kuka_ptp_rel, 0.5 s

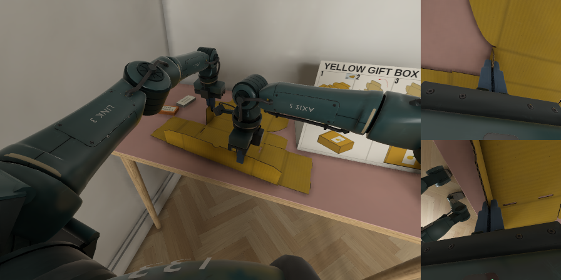R joints 97 -4 -100 72 -82 83 -12, 461 90 64, 3 -1 -100, 100 -6 3, 3. L joints 94 13 -121 19 -59 75 -1, 691 283 63, 17 -1 -99, -6 -100 1, 2. Torso joints 298. Base. Head 24 41. Camera 106 33 435, 69 30 -65, 40 -92 0

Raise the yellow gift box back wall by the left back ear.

R: PTP_REL {A1 0.11, A2 -0.03, A3 0.01, A4 0.13, A5 -0.07, A6 0.03, A7 0.02}
R: GRIP(0.0)
L: PTP_REL {A1 12.75, A2 16.59, A3 -3.64, A4 37.63, A5 -7.51, A6 -10.91, A7 16.92}
L: GRIP(4.1)
